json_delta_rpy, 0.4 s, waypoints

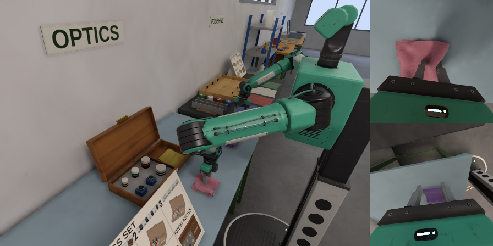R 432 -412 138, 1 14 -99, -100 0 -1, 50. L 415 186 14, 0 3 -100, -8 -100 -3, 29. Base. Camera 155 1039 829, 38 -79 -48, -88 -46 6

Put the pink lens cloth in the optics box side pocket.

{"right": {"position": {"x": 0.1, "y": 0.1, "z": 0.1}}, "left": {"position": {"x": 0.2, "y": 6.6, "z": -1.1}, "rotation": {"roll": 0.0, "pitch": 0.1, "yaw": 0.0}, "grip": 0.15}, "base": {"forward": 0.2, "left": 0.0, "turn_left": 0.0}}
